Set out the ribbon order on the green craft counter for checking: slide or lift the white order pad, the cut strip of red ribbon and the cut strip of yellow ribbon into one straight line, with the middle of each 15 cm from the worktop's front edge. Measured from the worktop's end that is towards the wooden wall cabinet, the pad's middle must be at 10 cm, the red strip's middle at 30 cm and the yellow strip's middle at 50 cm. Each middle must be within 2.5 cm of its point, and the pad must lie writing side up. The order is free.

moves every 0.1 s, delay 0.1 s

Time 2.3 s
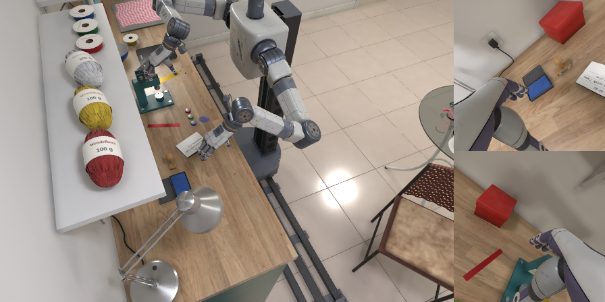C555 R428718508500600500407500462096t515488623i521606624m504606625r487607622l472604602e425681597 L486741426500600500593500538096t515512623i521394624m504394625r487393622l472396602e577737440

hold
Lt507496501i500497499m500499500
Lt537474501i501491496m500491499r500496499
Lt557443487i503475486m500478495r499487495l497496497
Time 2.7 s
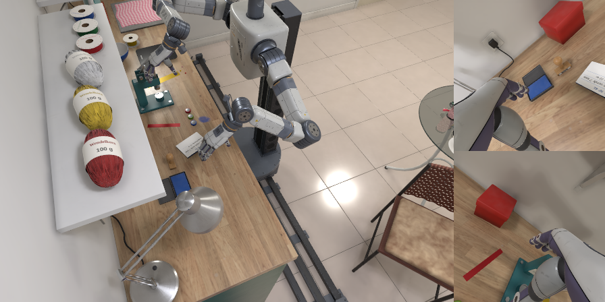C555 R428718508500600500407500462096t515488623i521606624m504606625r487607622l472604602e425681597 L486741426500600500593500538096t520509624i521393624m504393625r487393622l472396602e577737440

Lt549419466i505470479m500462483r497472485l494491493
Lt509414454i504473478m500465480r496470480l490484486
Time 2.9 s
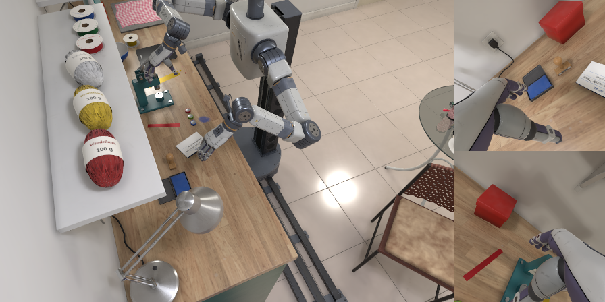C555 R428718508500600500407500462096t515488623i521606624m504606625r487607622l472604602e425681597 L486741426500600500593500538081t566473618i523378616m504376622r487383618l470394602e577737440

Lt485441465i503485485m500479484l491484485
Lt479471484i501495495m500492492r498491492l495493493
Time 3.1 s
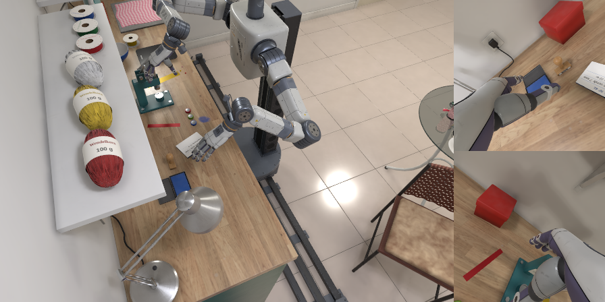C555 R428718508500600500407500462096t515488623i521606624m504606625r487607622l472604602e425681597 L486741426500600500593500538044t576415584i526363604m504351607r484362604l464385594e577737440

Lt488491497i501497497m501500499l498498497
Lt494502506i501506506m501529517r500512510l499502501
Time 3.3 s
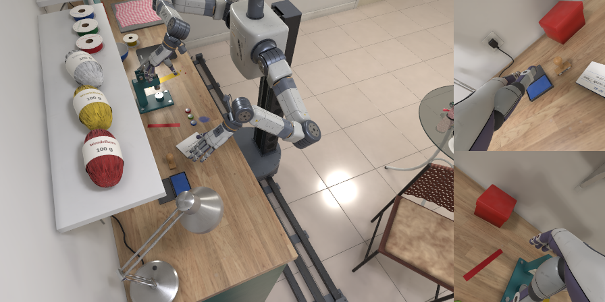C555 R428718508500600500407500462096t515488623i521606624m504606625r487607622l472604602e425681597 L486741426500600500593500538030t561400576i526361602m504349606r483357600l462381590e577737440

Lt491511513i502518514m501583514r503557522l502525513
Lt484517515i502526518m501605472r506597495l511566504
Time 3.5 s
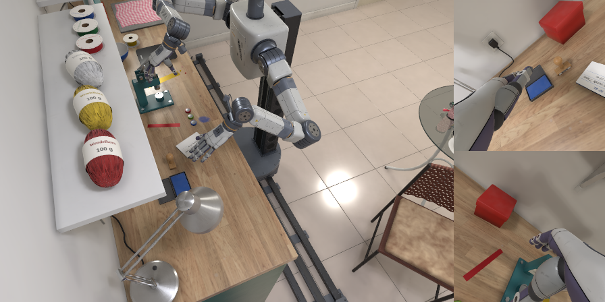C555 R428718508500600500407500462096t515488623i521606624m504606625r487607622l472604602e425681597 L486741426500600500593500538011t557404584i527368609m505388626r484378615l462389597e577737440

Lt477516511i502521512m501573442r506586453l516576470
Lt478508505r502543440l511547450
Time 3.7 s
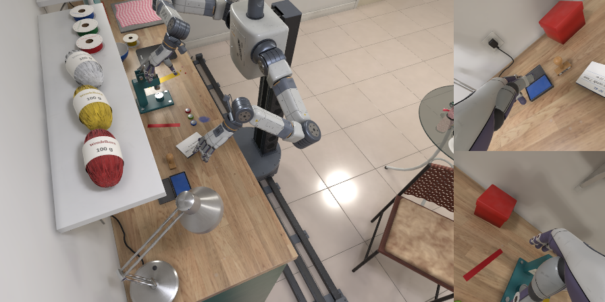C555 R428718508500600500407500462096t515488623i521606624m504606625r487607622l472604602e425681597 L486741426500600500593500538000t551415593i529382618m505452602r489441611l470434603e577737440

Li500505502l506512462
Lt493507496m500500493r501499488l502499485
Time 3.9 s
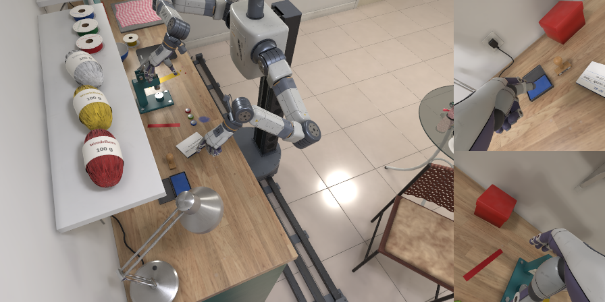C555 R428718508500600500407500462096t515488623i521606624m504606625r487607622l472604602e425681597 L486741426500600500593500538000t533413599i529388621m506461570r490463566l477463563e577737440

Lt502507498m500499495r500499496
R501492499 Lt501503499l501500498
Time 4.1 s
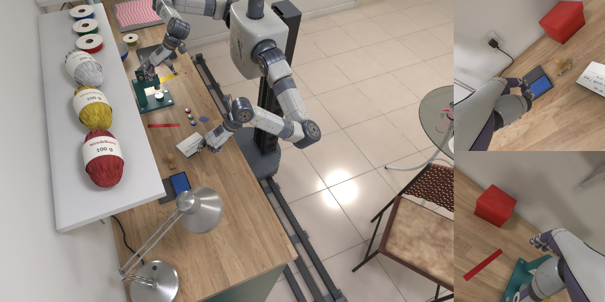C555 R428718508500600500407500462096t515488623i521606624m504606625r487607622l472604602e425681597 L486741426500600500593500538000t533418594i529390621m506461567r490463560l478463556e577737440

R503481497 Lt501503500m500499498r500500499
R506466494 Lt499502500
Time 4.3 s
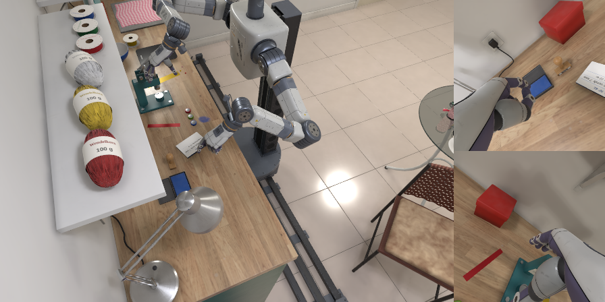C555 R429717508500600500407500462096t515488623i521606624m504606625r487607622l472604602e426680596 L486741426500600500593500538000t533420594i529390621m506460564r490462559l478463555e577737440

R508456492e514469492
R508450491500500501500e519462492
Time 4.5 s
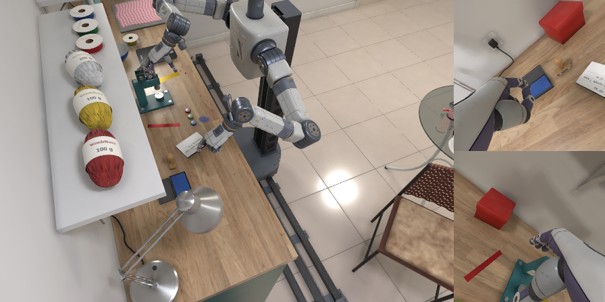C555 R430707506500600500407500462096t515488623i521606624m504606625r487607622l472604602e428674594 L486741426500600500593500538000t533422594i529390621m506460564r490462559l478463554e577737440

R508448491e521462492
R508448491e524462493
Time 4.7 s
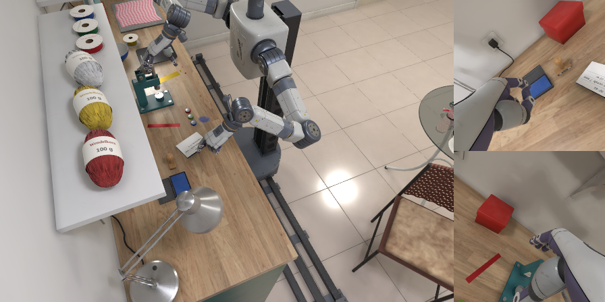C555 R432696504499600500407499462096t515488623i521606624m504606625r487607622l472604602e433666592 L486741426500600500593500538000t532422594i529390621m506460564r490462559l478463554e577737440

R508448491e525465491
R509447491
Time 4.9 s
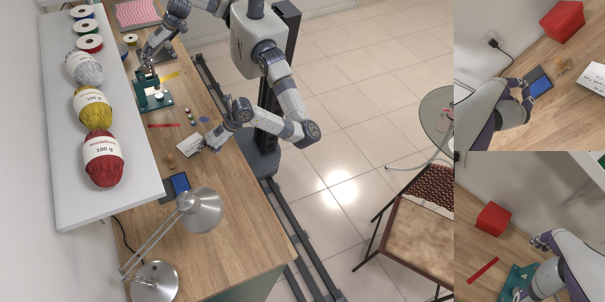C555 R433688503499600500407499462096t515488623i521606624m504606625r487607622l472604602e438659591 L486741426500600500593500538000t532422594i529390621m506460564r490462559l478463554e577737440

R509447491e528471489
R508449491499500501500e533468490
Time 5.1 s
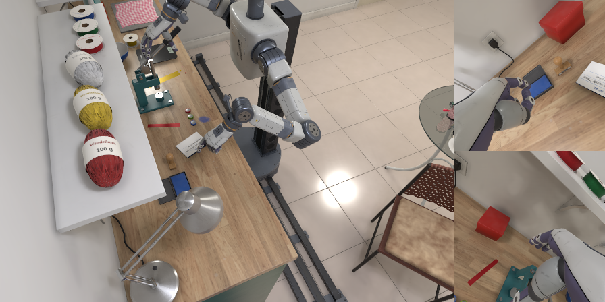C555 R435675501499600500407499462096t515488623i521606624m504606625r487607622l472604602e443653588 L486741426500600500593500538000t532422594i529390621m506460564r490462559l478463554e577737440

R508450491e539466491
R507456492e538471491
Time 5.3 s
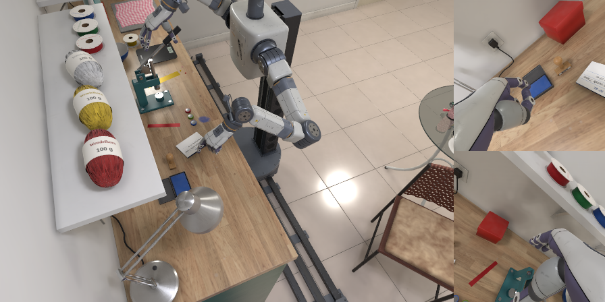C555 R437665499499600499407499462096t515488623i521606624m504606625r487607622l472604602e451647586 L486741426500600500593500538000t532422594i529390621m506460564r490462559l478463554e577737440

R506464494e530480490
R503478496e517490492
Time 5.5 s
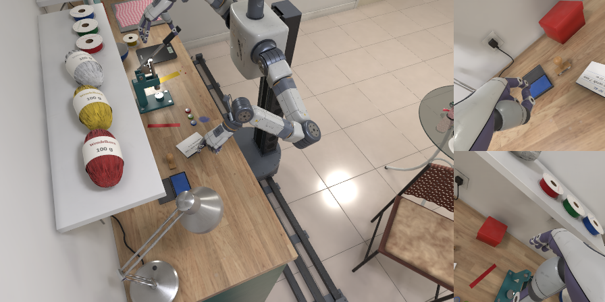C555 R438659498499600499407498462096t515488623i521606624m504606625r487607622l472604602e457642584 L486741426500600500593500538000t532422594i529390621m506460564r490462559l478463554e577737440

hold
hold
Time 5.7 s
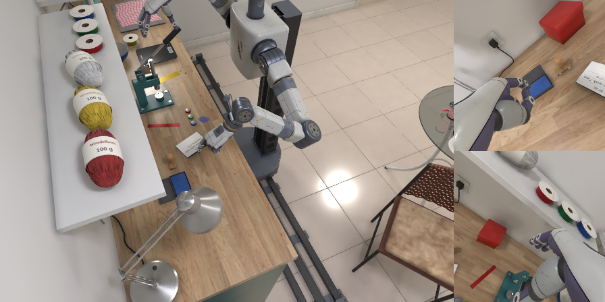C555 R439655497498600499407498462096t515488623i521606624m504606625r487607622l472604602e459641583 L486741426500600500593500538000t532422594i529390621m506460564r490462559l478463554e577737440

hold
hold
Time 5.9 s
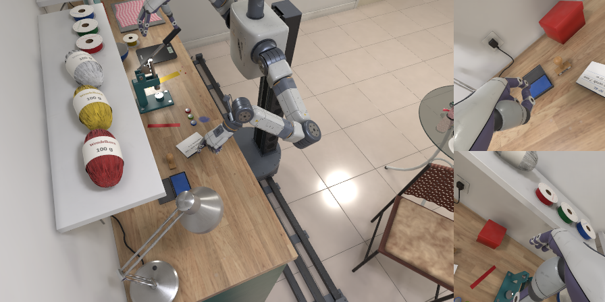C555 R438655497498600499407498462096t515488623i521606624m504606625r487607622l472604602e459641583 L486741426500600500593500538000t532422594i529390621m506460564r490462559l478463554e577737440

B500501501
B500504510
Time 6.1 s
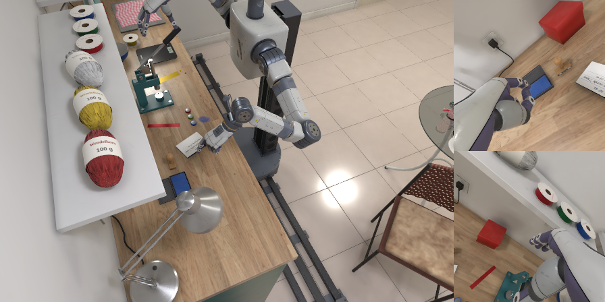C555 R438655497498600499407498462096t515488623i521606624m504606625r487607622l472604602e459641583 L486741426500600500593500538000t532422594i529390621m506460564r490462559l478463554e578737440

B500510526
B500517544
